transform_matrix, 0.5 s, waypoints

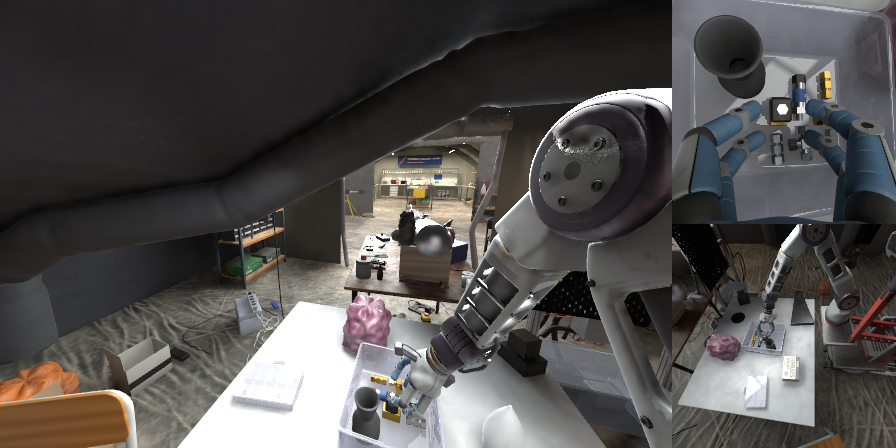R 816 165 809, 20 45 -87, 98 -8 18, 44, tips 19 -30 147, 18 30 146, -18 29 146, -18 -29 147. Base. Camera 332 212 1336, 95 23 -21, 24 -97 0
matrix: -0.011 0.980 0.197 0.816 0.889 -0.081 0.450 0.165 0.457 0.180 -0.871 0.809; gripper: 0.044; thumb: 0.019 -0.030 0.147; index: 0.018 0.030 0.146; middle: -0.018 0.029 0.146; ring: -0.018 -0.029 0.147
base: 0.000 0.000 0.000

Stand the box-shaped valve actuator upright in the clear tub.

matrix: -0.011 0.980 0.197 0.816 0.889 -0.080 0.450 0.164 0.457 0.180 -0.871 0.867; thumb: 0.019 -0.031 0.147; index: 0.018 0.030 0.147; middle: -0.018 0.029 0.147; ring: -0.018 -0.029 0.146
